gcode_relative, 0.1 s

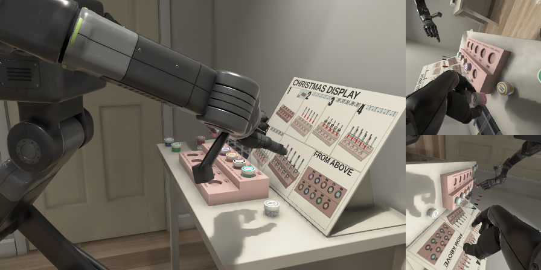R 533 -216 178, 71 50 -50, -58 81 0, 25, tips 15 19 125, 15 75 126, 6 43 74, -10 40 66, -21 39 59. L 377 250 92, 52 10 -85, -18 98 0, 16, tips 15 -25 124, 16 -68 125, 7 -43 66, -10 -40 59, -21 -40 53. Base. Camera 488 -840 367, -13 96 -26, 99 13 0

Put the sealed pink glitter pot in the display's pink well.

T1 G91 G1 X0.0 Y0.0 Z0.0 A0.0 B0.0 C0.0 S25.5
T2 G91 G1 X2.2 Y-19.7 Z4.3 A0.0 B0.0 C-1.1 S1.5
